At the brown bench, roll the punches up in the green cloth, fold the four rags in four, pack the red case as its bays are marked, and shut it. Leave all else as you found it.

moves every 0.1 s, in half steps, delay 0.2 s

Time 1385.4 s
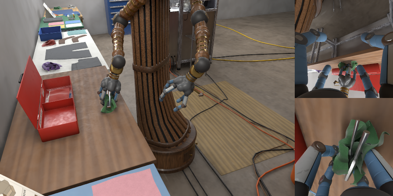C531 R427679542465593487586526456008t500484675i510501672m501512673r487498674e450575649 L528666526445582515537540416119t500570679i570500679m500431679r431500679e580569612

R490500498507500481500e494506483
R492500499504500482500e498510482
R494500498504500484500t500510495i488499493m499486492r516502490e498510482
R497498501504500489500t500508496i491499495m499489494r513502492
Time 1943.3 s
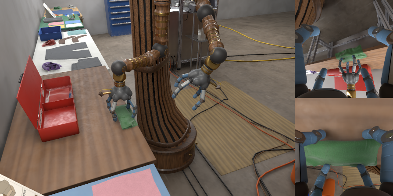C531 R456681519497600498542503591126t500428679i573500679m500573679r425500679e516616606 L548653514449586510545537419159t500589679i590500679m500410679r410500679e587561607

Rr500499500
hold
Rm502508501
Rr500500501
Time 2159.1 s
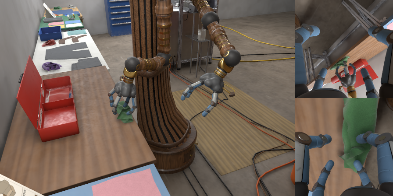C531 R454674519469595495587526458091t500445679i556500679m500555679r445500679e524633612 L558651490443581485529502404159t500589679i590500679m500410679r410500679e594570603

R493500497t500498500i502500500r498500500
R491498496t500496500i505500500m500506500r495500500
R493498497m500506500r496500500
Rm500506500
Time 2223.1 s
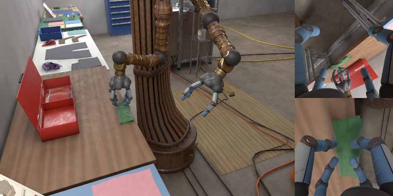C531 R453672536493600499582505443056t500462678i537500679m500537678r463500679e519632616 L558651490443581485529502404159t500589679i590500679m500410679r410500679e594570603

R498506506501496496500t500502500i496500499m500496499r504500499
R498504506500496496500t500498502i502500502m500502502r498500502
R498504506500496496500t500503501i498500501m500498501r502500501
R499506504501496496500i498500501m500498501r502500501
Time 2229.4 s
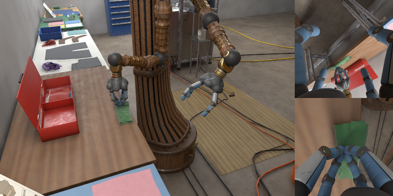C531 R450675537498600496586500449004t500489680i511501680m501513680r490501680e518633614 L558651490443581485529502404159t500589679i590500679m500410679r410500679e594570603

R506490513474496512500t500494500i506500500m501505500r493501500
R504490512472496511500t500497500i504501500m500503500r496500500
R504490512472496511500t500494500i506500500m500506500r494499500
R506490513475496510500t500498500i503500500m500503500r497499500
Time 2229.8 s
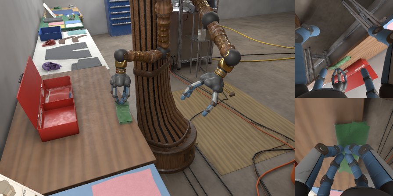C531 R451673539491597480588499452010t500485679i514500679m501515679r485502679e523628631 L558651490443581485529502404159t500589679i590500679m500410679r410500679e594570603

R505494510483498506500t500495500i506500500m499506500r495499500
R505498504490498503500t500498500i503500500m499503500r497500500
Rt500495500i505500500m499505500r495500500
R502500501t500498500i502499500m499502500r498499500e506502496
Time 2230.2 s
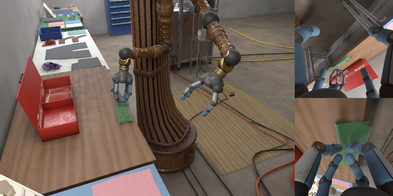C531 R453672540485592463589497455022t500479679i521501678m501521679r479501678e529622645 L558651490443581485529502404159t500589679i590500679m500410679r410500679e594570603

R503500503t500495500i505499500m500505500r495499500
R503500503t500498500i502499500m500502500r498499500
R503500503t500495500i506500500m500506500r494500500
R504500501
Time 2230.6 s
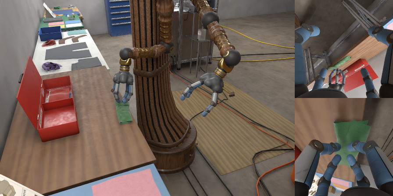C531 R453672540485591462589496455031t500474679i525500678m500525679r475500678e530622645 L558651490443581485529502404159t500589679i590500679m500410679r410500679e594570603

R501504503
R499508502
R499510502
R499508502
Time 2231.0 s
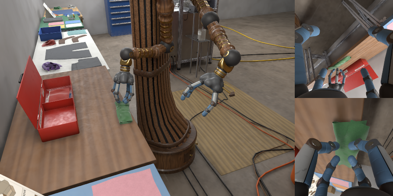C531 R454673540485591462589496455039t500471679i530500678m500530679r470500678e531622646 L558651490443581485529502404159t500589679i590500679m500410679r410500679e594570603

R499508504
R497508503
R495506502
R491502501
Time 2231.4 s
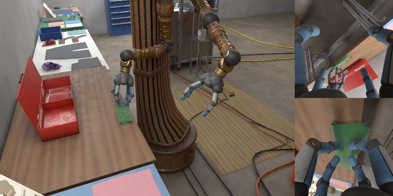C531 R454675540485591462589496455040t500471679i530500678m500530679r470500678e530621646 L558651490443581485529502404159t500589679i590500679m500410679r410500679e594570603

R490500498i501500501
R490500498
R489500500
R487500500
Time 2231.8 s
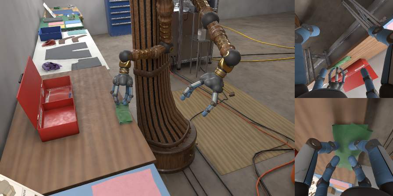C531 R452676539485591462589496455040t500471679i529500678m500530679r470500678e530622645 L558651490443581485529502404159t500589679i590500679m500410679r410500679e594570603

R488500498
R490500498i503499501
R489500500i503499502
R487500500
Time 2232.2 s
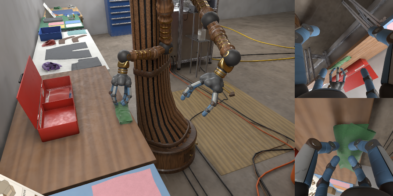C531 R450676539485591462589496455040t500471679i528501678m500530679r470500678e528623643 L558651490443581485529502404159t500589679i590500679m500410679r410500679e594570603

R487500500
R490500498i503498502
R490500498
R490500498i504498501
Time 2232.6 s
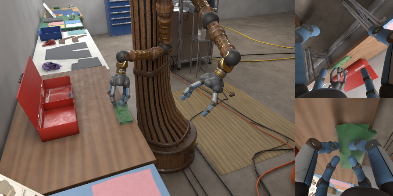C531 R448675538485591462589496455040t500471679i529501679m500530679r470500678e527624642 L558651490443581485529502404159t500589679i590500679m500410679r410500679e594570603

R492502499i504498501
hold
Ri504498502
R499500504
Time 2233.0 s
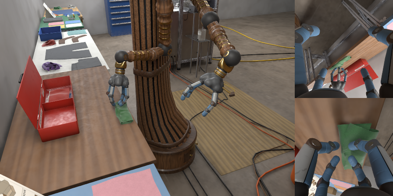C531 R446675537485592463589496455040t500471679i529500678m500530679r470500678e526625640 L558651490443581485529502404159t500589679i590500679m500410679r410500679e594570603

hold
R499492502e505502493
R499484502i505498502
R499478502i503499501
R499476502t500498500i500501499m500502500r498500500
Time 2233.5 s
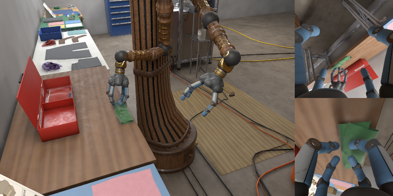C531 R446674537485591463589496455040t500471679i532499680m500530679r470500678e527625639 L558651490443581485529502404159t500589679i590500679m500410679r410500679e594570603

R501482503502500501500t500497500i500501498m500503500r497500500
R504492501504500501500i499501498m500502500r498500500
R506498500504500501500t500495500i503501499m500504500r495500500
R506500500504500500500t500498500i502501500m500502500r498500500
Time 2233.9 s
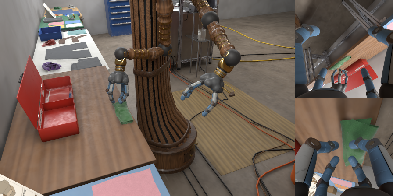C531 R446670537484592463589497455044t500468679i532499679m500532679r468500678e527625639 L558651490443581485529502404159t500589679i590500679m500410679r410500679e594570603

R506500502504500500500t500494500i506500500m500506500r494500500
R504500501504500501500t500498500i503500500m500503500r498500500
R506500500504500501500t500494500i507500500m500507500r493500500
R506500500504500500500t500498500i503500500m500503500r497500500
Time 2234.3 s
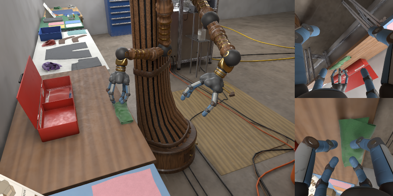C531 R448671537484593466589499455053t500463679i536500678m500536679r464500678e526625638 L558651490443581485529502404159t500589679i590500679m500410679r410500679e594570603

R506500500506500500500t500493500i507500500m500507500r493500500
Rt500498500i502500500m500502500r498500500
R504498500504500500500t500493500i507500500m500507500r493500500
R506498502504500500500t500498500i503500500m500503500r497500500
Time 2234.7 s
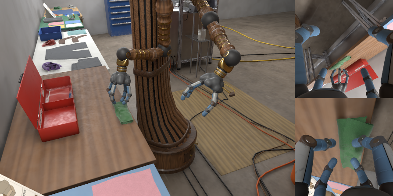C531 R449671537483594470589501455062t500459679i541500678m500541679r459500678e525626638 L558651490443581485529502404159t500589679i590500679m500410679r410500679e594570603

R506498500504500501500t500493500i507500500m500507500r493500500
R506500500504500501500t500498500i502500500m500502500r498500500
R506500500504500500500t500493500i507500500m500507500r493500500
R506498500504500500500t500498500i503500500m500502500r497500500
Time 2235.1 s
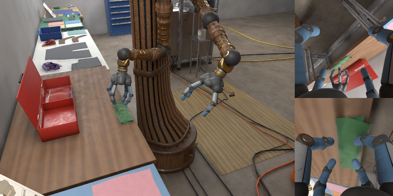C531 R451671536483595473589503455076t500452679i547500678m500547679r453500678e524626637 L558651490443581485529502404159t500589679i590500679m500410679r410500679e594570603

R504498500506500502500t500493500i507500500m500507500r493500500
R504500501506500502500t500498500i502500500m500502500r498500500
R506500502504498500500t500494500i507500500m500507500r493500500
R506498502504498500500t500498500i502500500m500503500r498500500
